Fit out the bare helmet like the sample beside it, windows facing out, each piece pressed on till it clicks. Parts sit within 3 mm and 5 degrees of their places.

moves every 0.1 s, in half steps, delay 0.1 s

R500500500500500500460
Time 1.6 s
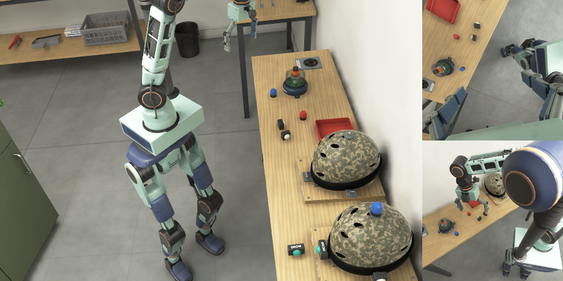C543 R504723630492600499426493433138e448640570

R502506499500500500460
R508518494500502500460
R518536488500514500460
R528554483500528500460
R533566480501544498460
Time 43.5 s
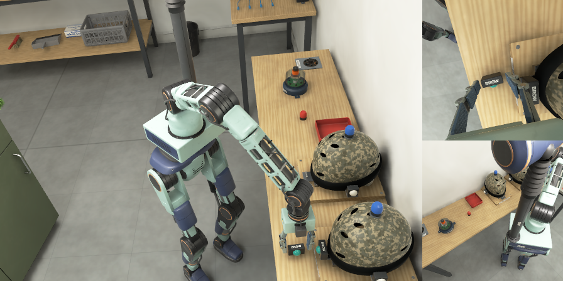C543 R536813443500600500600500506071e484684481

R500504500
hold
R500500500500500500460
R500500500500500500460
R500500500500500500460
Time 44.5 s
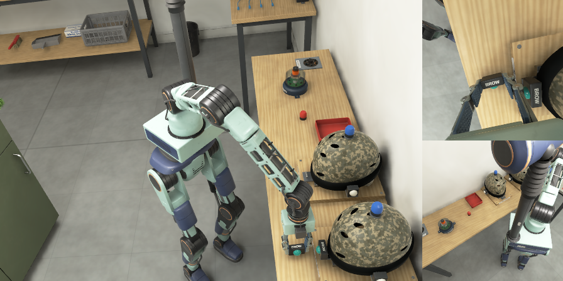C543 R536814443500600500600500506054e484684481

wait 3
R500488500
R499472502e499478512
R495446509500502500500
R493428519500508500500
R491422533500522500500
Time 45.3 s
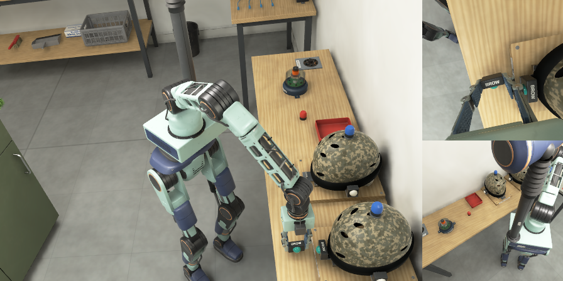C543 R535806444500600499600500505054e482676485

R493426548502536501500
R505448562501544502500
R520472570501550502500
R531492575501552502500
R534502580500552500500
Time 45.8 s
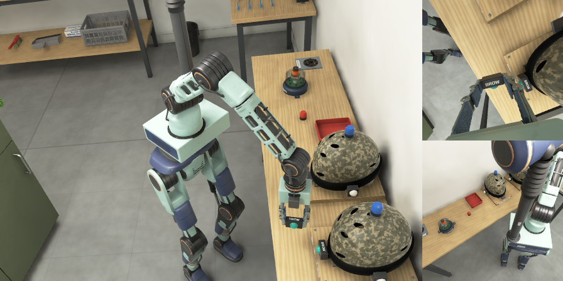C543 R536792458500600500596500472054e482664496

R529502583500554500500
R522498583499554502500
R520498583500554500500
R519498586502554501500
R521500587502554501500
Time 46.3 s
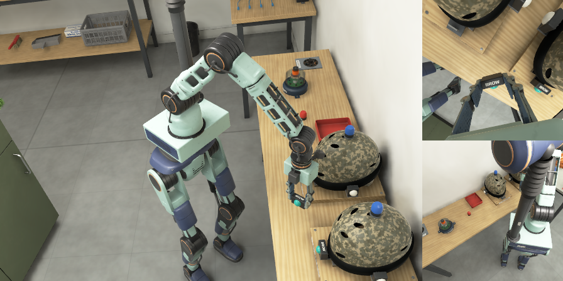C543 R544792483500600500566499425054e492658513

R522504583499552502500
R525504582499554502500
R524502584500554500500
R524496586500552500500
R520492585500548500500
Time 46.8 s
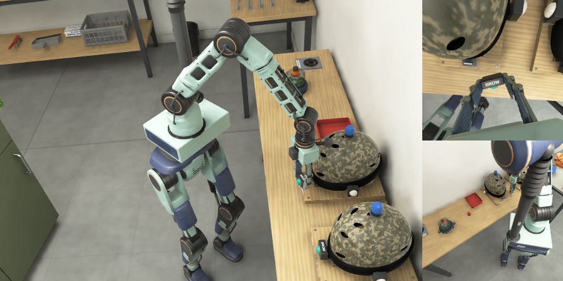C543 R551793506500600500522500402054e498656529

R522496577500536500500
R520508568500522500500
R515518542
R511522520
R507516506
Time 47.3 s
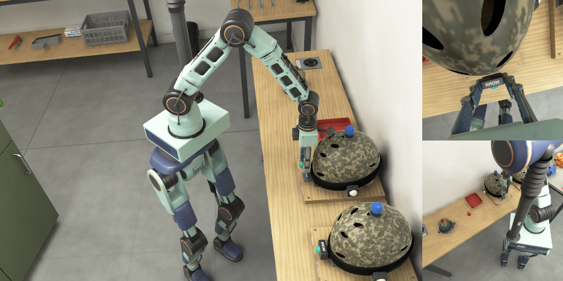C543 R555794522500600499498499400054e502656538

hold
hold
R501498498500502500500
hold
R500500500
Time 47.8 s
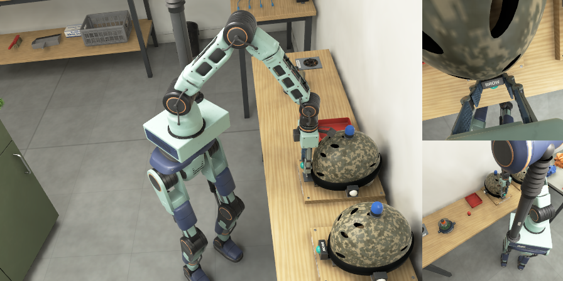C543 R556796523500600500498500400054e503658537

hold
hold
hold
R498500501
hold
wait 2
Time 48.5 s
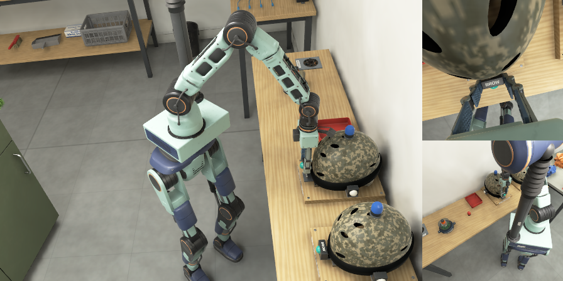C543 R556796523500600500498500400054e503658537

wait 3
R503504497
R504508495
R504516493
R504522495501498498500
R503522497
R500516500
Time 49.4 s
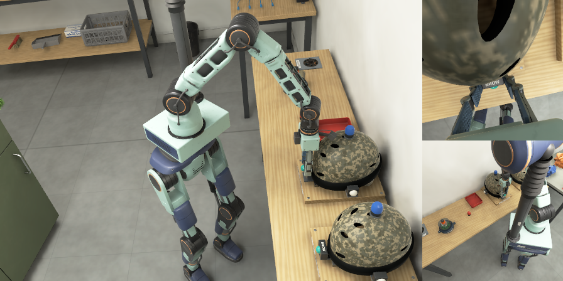C543 R557799522500600500498500400054e505660536

R500516500
R500516500
R500512500
R500510500
hold
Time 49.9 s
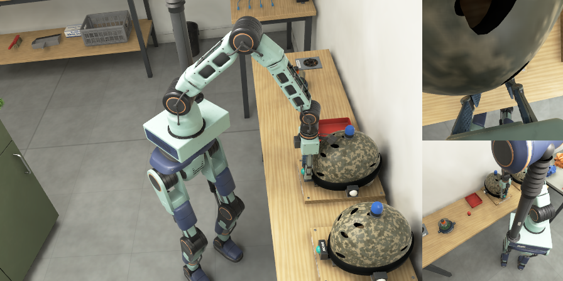C543 R557803522500600500499500400054e507662535

hold
R500518500
R500528500
R502530501
R502532501
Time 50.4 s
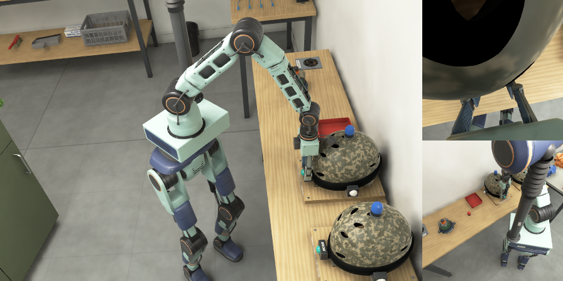C543 R557805522501600500499500400054e509663535

R502534499
R502534499
hold
hold
R502522499
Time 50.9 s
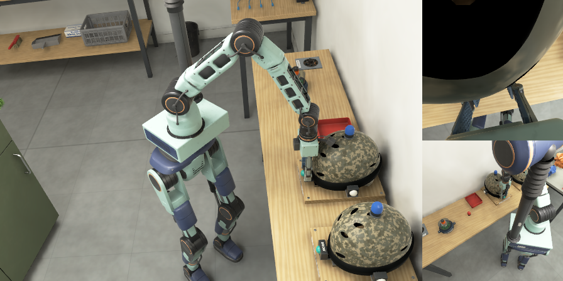C543 R557806522501600500499500400054e509664535

R502514499
R502504499
R502494499
R502492499
hold
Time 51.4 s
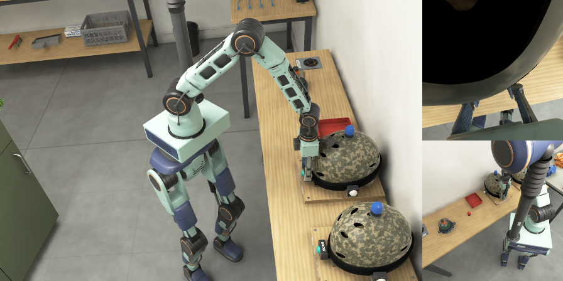C543 R557806522500600500499500400054e509663535

hold
R502492499500502500519
hold
R500496500500500500500
R498502501
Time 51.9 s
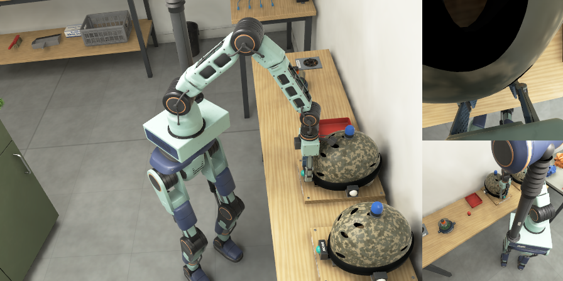C543 R557804522500600500498500400074e508663535

hold
hold
hold
hold
R498492499
R494480500
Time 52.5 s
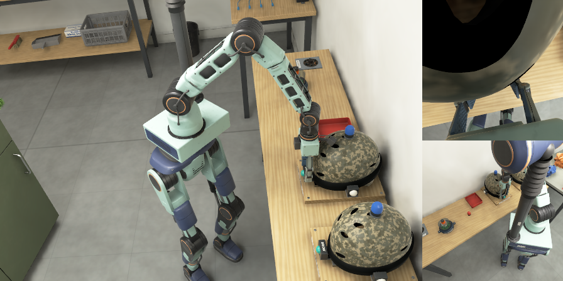C543 R557804522500600500498500400074e508663535

R482460499
R469444500500500500507
R454436500e441450517
R442436500
R439442502
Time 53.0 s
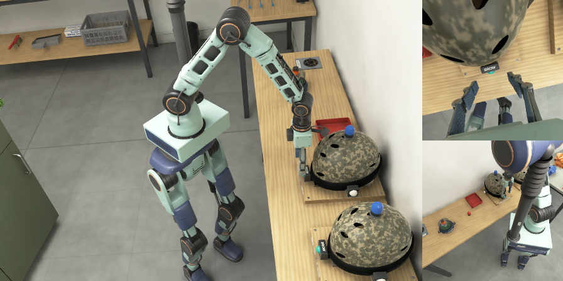C543 R549791522501600500498500400081e498654537

R446450501
R464466502
R479478500
R490490499
hold
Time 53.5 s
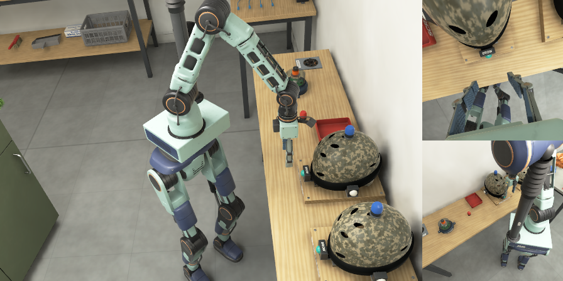C543 R538781522501600500498500400081e484644540

hold
hold
hold
hold
hold
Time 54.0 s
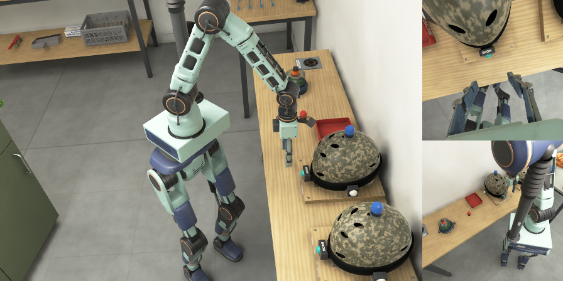C543 R538781522500600500498500400081e484645540

hold
hold
hold
hold
hold
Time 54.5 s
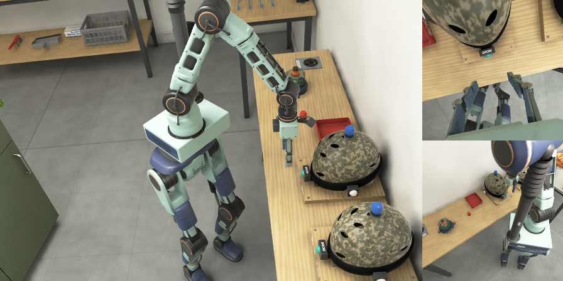C543 R538781522500600500498500400081e484645540

done
